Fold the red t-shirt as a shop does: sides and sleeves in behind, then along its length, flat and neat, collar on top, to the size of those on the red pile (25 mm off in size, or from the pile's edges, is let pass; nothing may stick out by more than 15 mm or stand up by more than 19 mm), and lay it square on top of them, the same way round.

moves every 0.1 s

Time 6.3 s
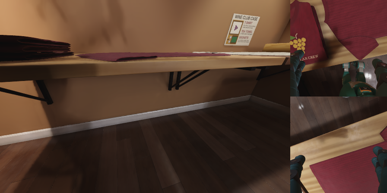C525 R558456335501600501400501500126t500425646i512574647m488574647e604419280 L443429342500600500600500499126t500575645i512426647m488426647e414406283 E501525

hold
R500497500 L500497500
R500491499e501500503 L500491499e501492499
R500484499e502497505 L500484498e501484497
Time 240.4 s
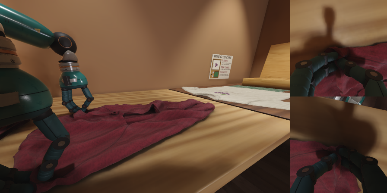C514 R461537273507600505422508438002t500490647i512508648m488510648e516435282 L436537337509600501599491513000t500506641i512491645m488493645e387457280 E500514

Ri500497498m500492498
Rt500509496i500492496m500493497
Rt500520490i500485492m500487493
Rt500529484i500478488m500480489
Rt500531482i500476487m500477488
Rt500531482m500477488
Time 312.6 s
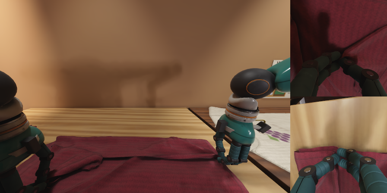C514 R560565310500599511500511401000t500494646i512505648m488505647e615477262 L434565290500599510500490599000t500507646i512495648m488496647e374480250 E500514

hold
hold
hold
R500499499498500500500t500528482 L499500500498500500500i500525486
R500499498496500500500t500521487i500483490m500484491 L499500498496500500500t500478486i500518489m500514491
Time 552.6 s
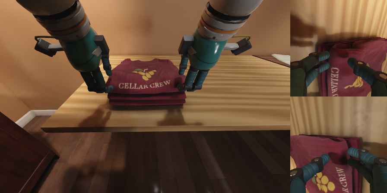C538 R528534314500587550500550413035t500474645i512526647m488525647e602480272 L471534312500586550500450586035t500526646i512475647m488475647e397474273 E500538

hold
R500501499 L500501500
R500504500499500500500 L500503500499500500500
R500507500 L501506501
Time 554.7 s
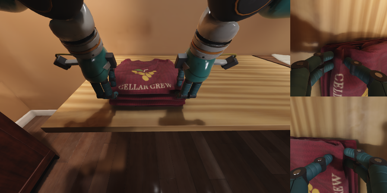C538 R528543314500590544499544410020t500480645i512517647m488516646e601485272 L472543313500590544500456590017t500518646i512483647m488484647e400479274 E500538

R500501502t500504500i500495500m500495500 L500501501t500495500i500506500m500506500
R500501502499500500500t500505500i500495500m500495500 L500501502499500500500t500494500i500506500m500506500
R500500502498500500500t500505500i500495500m500495500 L500501502499500500500t500494500i500506500m500506500
R500501501498500500500t500505500i500495500m500495500 L500501502498500500500t500494499i500507499m500507499
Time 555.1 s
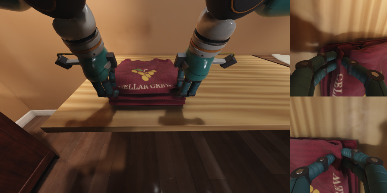C538 R528543315500591542500542409011t500484646i512512647m488511647e600484272 L472543314500591542500458591007t500513646i512489648m488490647e400478275 E500538

R500501501t500505500i500495500m500495500 Lt500494499i500507499m500507499
R500501501499500500500t500506500i500494500m500494500 Lt500493499i500507499m500508499
Rt500506500i500494500m500494500 Lt500498499i500507499
R500500500t500507499i500494499m500493499 Li500508499m500508499
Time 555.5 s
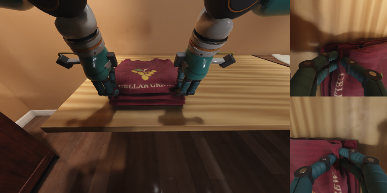C538 R528543315500591541500541409004t500487647i512508648m488508648e600484272 L472544314500591541500459591003t500512647i512492648m488492649e400477275 E500538

Rt500502499i500493499m500492499 Lt500492497i500507497m500508497
Rt500509496i500494497m500493497 Lt500480491i500514492m500515492
Rt500519491i500486494m500485493 Lt500471484i500521488m500521487
Rt500529484i500479489m500479488 Lt500469482i500523487m500524486
Rt500532482i500477487m500476486
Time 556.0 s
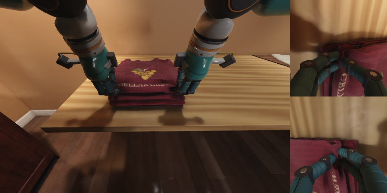C538 R528543315500591541500541409001t500488647i512506647m488506648e600484272 L472544314500591541500459591000t500510646i512495647m488495647e400477275 E500538

Rt500531482 Lm500523487
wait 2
R500499500 L500499500
R500497500 L500498500
R500496499 L499496499
R500495498 L499495498
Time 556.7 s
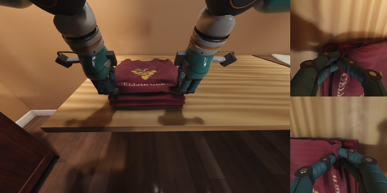C538 R528542315500591541500541409000t500488646i512506647m488505648e600484272 L472543314500591541500459591000t500510646i512495647m488495648e400477275 E500538

R500494498 L500494497
R500495497 L500494497
R500496495 L499495496
R500496494 L499496494
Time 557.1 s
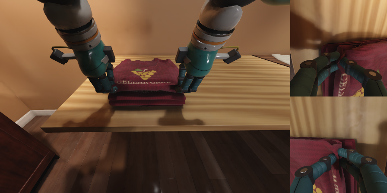C538 R528540313500591541500541409000t500488646i512506647m488505648e601483272 L472540312500591541500459591000t500510646i512495647m488495648e399476275 E500538

R500497494 L499497494
R501498494 L499498494
R501499493 L500499494
R500499494 L500499494
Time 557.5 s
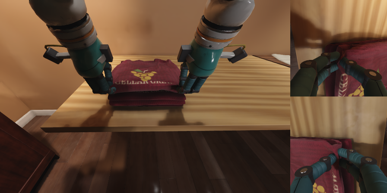C538 R528539310500591541500541409000t500488646i512506647m488505648e602483272 L471539310500591541500459591000t500510646i512495647m488495648e399475274 E500538

R500499495 L499499495
R500500496 L499500496
R500500497
hold
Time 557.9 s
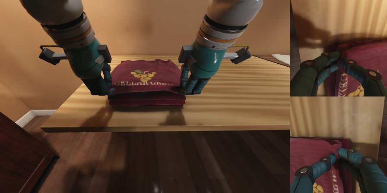C538 R528539309500591541500541409000t500488646i512506647m488505648e602483272 L471539308500591541500459591000t500510646i512495647m488495648e398476274 E500538

hold
hold
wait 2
L500500498
R500500498 L500500497
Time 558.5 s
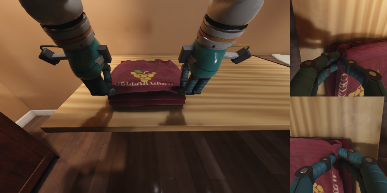C538 R528539309500591541500541409000t500488646i512506647m488505648e602483272 L471539308500591541500459591000t500510646i512495647m488495648e398476274 E500538

R500500497 L499500496
R500500497 L499500496
R500500497 L499500495
R500500496 L500500495
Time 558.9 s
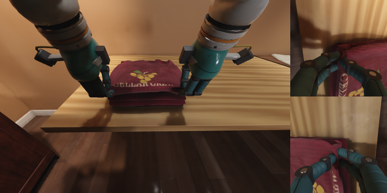C538 R528539307500591541500541409000t500488646i512506647m488505648e602483272 L471539306500591541500459591000t500510646i512495647m488495648e398476274 E500538

R500500496 L500500495
R500500497 L500500495
R500500498 L499500496
R500500498 L499500497
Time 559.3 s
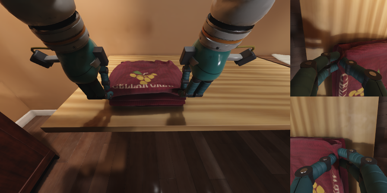C538 R528539306500591541500541409000t500488646i512506647m488505648e602483271 L471539304500591541500459591000t500510646i512495647m488495648e397476273 E500538

hold
hold
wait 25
R500502500 L500501500
R500504499 L500503500
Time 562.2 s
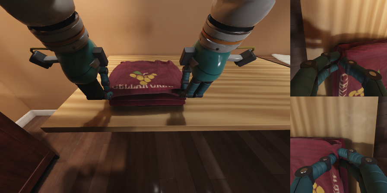C538 R528539306500591541500541409000t500488646i512506647m488505648e602483271 L471540304500591541500459591000t500510646i512495647m488495648e397476273 E500538

R500505499 L500505499
R500506499 L500506499
R500507500e500500499 L500506499
R501507500 L500506500
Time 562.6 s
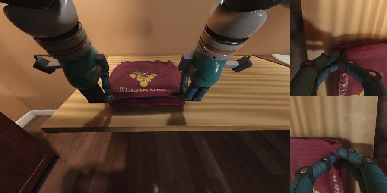C538 R528542306500591541500541409000t500488646i512506647m488505648e602485271 L471542303500591541500459591000t500510646i512495647m488495648e397478273 E500538

R501505500 L500506500
R500505499 L500506499
R500502499
R500501500
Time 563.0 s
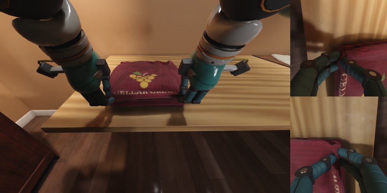C538 R528544305500591541500541409000t500488646i512506647m488505648e602485271 L471544303500591541500459591000t500510646i512495647m488495648e398479273 E500538

hold
R500500500
hold
Rt500527484i500481489m500480488 Lt500475485i500519489m500520488
R500500499t500512493i500496496m500495495 Lt500490494i500504496m500505495
Rt500491498i500515499m500515498 L500500499t500511499i500485499m500485499
R500500499t500481500i500520500m500523500 Lt500521500i500477500m500477499
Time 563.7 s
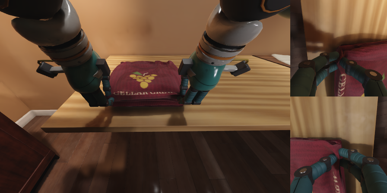C538 R528544305500591541500541409003t500489645i512509646m488508646e602485271 L471544303500591541500459591002t500510644i512492646m488492646e398479273 E500538

R500499499t500478501i500524500m500524500 L500499498t500523501i500476500m500476500
R500499498i500516500m500516500 Lt500515500i500484500m500484500
Rt500495500i500507500m500506500 L500499499t500505500i500494500m500494500
Ri500501500
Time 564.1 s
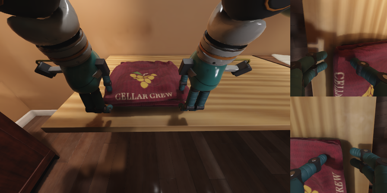C538 R528544305500591541500541409045t500468646i512530646m488530646e602485271 L471544303500591541500459591044t500531645i512470646m488470646e398479273 E500538

R500500499m500499500 L500500499i500501500m500501500
Rt500501500 L500500499t500499500
R500499499 L500500499
R500499499 L500499498
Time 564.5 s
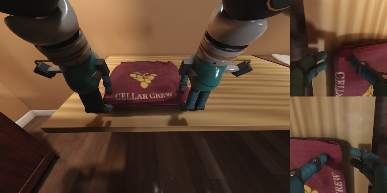C538 R528544304500591541500541409043t500469646i512529646m488530646e602485271 L471544302500591541500459591043t500531645i512470646m488471646e397479273 E500538

hold
hold
hold
R500500499 L500500500
R500497496 L500498496
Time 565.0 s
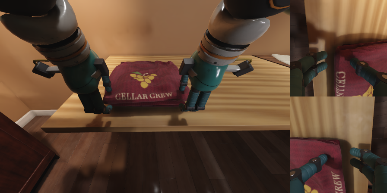C538 R528543304500591541500541409043t500469646i512529646m488530646e602485271 L471543302500591541500459591043t500530645i512470646m488471646e397479273 E500538

R500494492 L500494493
R500489492499500500500 L500489492499500500500e499490502
R501485493498500500500 L500485493497500500500
R502481496496500500500 L499482497495500501500
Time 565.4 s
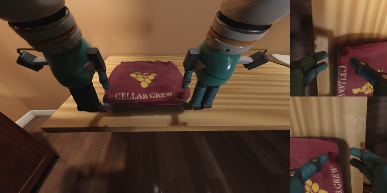C538 R528538300500592539500539408043t500469646i512529646m488530646e603483271 L471538298500592538500462592043t500530645i512470646m488471646e397475273 E500538

R502479499494500500500 L499479501494500500500
R502477501493500500500 L499477503493500500500
R502477501493500500500 L499477503493500500500
R502479502494500500500 L498480504494500500500
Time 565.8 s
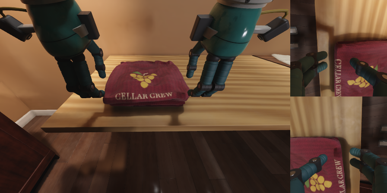C538 R529528300500596529500529404043t500469646i512529646m488530646e604477272 L470528299500596529500471596043t500530645i512470646m488471646e397469274 E500538

R501482502495500500500 L497483505495500500500
R501486502496500500500 L498485505497500500500
R501489501497500500500 L498488504498500500500
R500494501 L499494502
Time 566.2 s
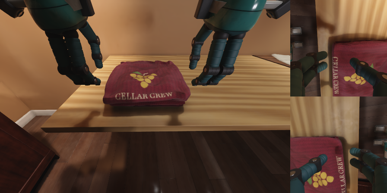C538 R530522301500597524500524403043t500469646i512529646m488530646e603473273 L469522301500597525500475597043t500530645i512470646m488471646e396465273 E500538

L500498501499500500500
R500500500
L500500500
B501500500
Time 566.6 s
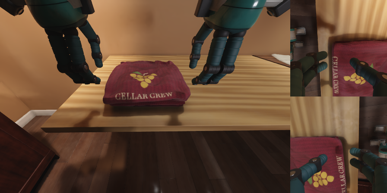C538 R530522301500597524500524403043t500469646i512529646m488530646e603473273 L469522301500597524500476597043t500530645i512470646m488471646e396464273 E500538

B509500500
B523500500
B537500500
B549500500
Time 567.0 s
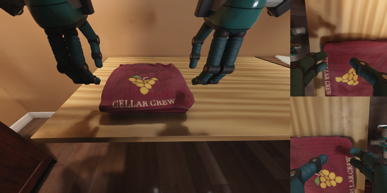C538 R530522301500597525500525403043t500469646i512529646m488530646e603473271 L469522301500597524500476597043t500530645i512470646m488471646e396465271 E500538

B555501500
B555501500
B549500500
B538500500
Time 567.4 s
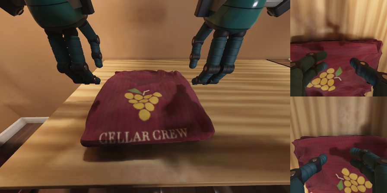C538 R530522301500597524500524403043t500469646i512529646m488530646e603472270 L469522301500597524500476597043t500530645i512470646m488471646e396464271 E500538

B524500500
hold
hold
hold
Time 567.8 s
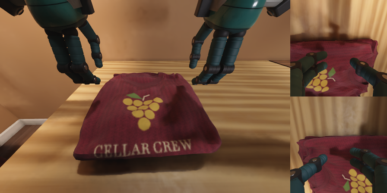C538 R530522301500597524500524403043t500469646i512529646m488530646e603473273 L469522301500597524500476597043t500530645i512470646m488471646e396465274 E500538

hold
hold
hold
hold
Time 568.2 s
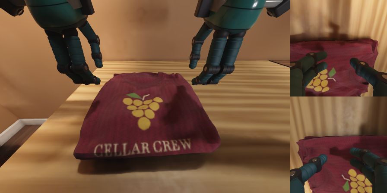C538 R530522301500597524500524403043t500469646i512529646m488530646e603473273 L469522301500597524500476597043t500530645i512470646m488471646e396465273 E500538

hold
hold
hold
R500502508499500500500 L500502508499500500500
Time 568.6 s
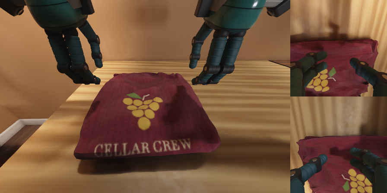C538 R530522301500597524500524403043t500469646i512529646m488530646e603473273 L469522301500597524500476597043t500530645i512470646m488471646e396464273 E500538

R499503517497500500500 L501503516497500500500
R498505525496500500500 L501505522496500500500
R498506530495500500500 L501506527495500500500
R499507534494500500500 L501508531494501500500
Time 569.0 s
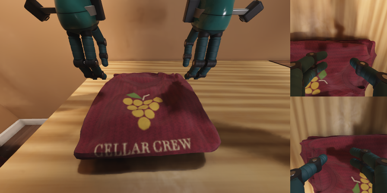C538 R529525313501599517500517401043t500469646i512529646m488530646e599473275 L470525312500599517500483599043t500530645i512470646m488471646e399466275 E500538

R499508536495500500500 L501508534494501500500
R498508534495500501500 L501507532495500500500
R498507531495500501500 L501506529496500500500
R498505526496500500500 L501506524496500500500
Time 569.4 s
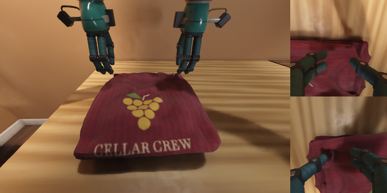C538 R528528327500600508500508400043t500469646i512529646m488530646e591474279 L470528325500600509500491600043t500530645i512470646m488471646e407468279 E500538

R499504520498500500500 L501505518497500500500
R500502511499500500500 L501502510
hold
hold
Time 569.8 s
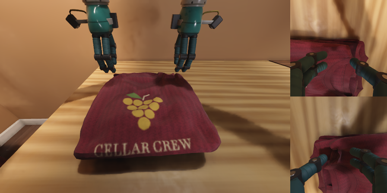C538 R528528331500600507500507400043t500469646i512529646m488530646e587474281 L470528329500600507501493600043t500530645i512470646m488471646e410469281 E500538

hold
R500503498499502500500 L500504500499498500500
R501507496498504500500 L502508500497496500500
R502511495497505500500 L503511500496495500500
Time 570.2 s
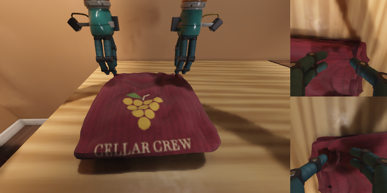C538 R528530330500600505496505400043t500469646i512529646m488530646e587475281 L471531329500600504497496600043t500530645i512470646m488471646e411470281 E500538

R502512494496506500500 L503513501496494500500
R502515495496507500500 L502516501496493500500
R501517497496507501500 L502517500496494500500
R501517499 L501518500498496500500
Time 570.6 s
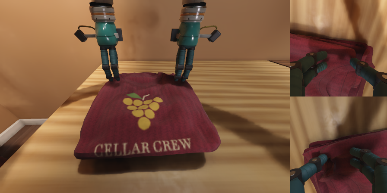C538 R529537328499600499486499401043t500469646i512529646m488530646e587479280 L472538329500600498488502599043t500530645i512470646m488471646e415473282 E500538

R501517500499502500500 L500518500
R500516500 L500516500
R499515500 L500514500500500500500
R500513500 L500512500
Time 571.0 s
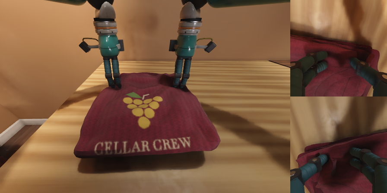C538 R529544328500600498485498401043t500469646i512529646m488529646e586482280 L472544329500600498487502599043t500530645i512471646m488471646e416477282 E500538

R501510500 L500510500
R500506500 L500506500
hold
R500501500m500500501 Li500500501
hold
